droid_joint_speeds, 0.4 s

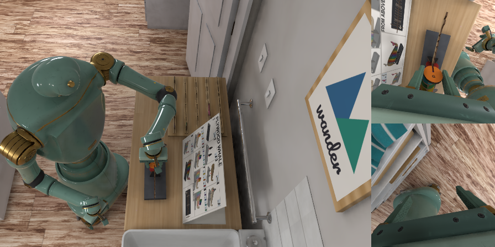R joints -4 5 -8 107 39 -112 45, 320 -221 610, 0 0 -100, 0 -100 0, 110. L joints 89 14 -69 92 132 -138 71, 493 34 971, 0 0 -100, -83 -56 0, 43. Torso joints 270. Base. Camera 842 -410 2200, -24 48 -85, 85 52 5

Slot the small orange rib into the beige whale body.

[0.00, 0.00, 0.00, 0.00, 0.00, 0.00, 0.00, 0.00, -0.20, 0.03, 0.07, 0.01, -0.18, 0.08, -0.13, 0.68, 0.000, 0.000, 0.000, 0.000]
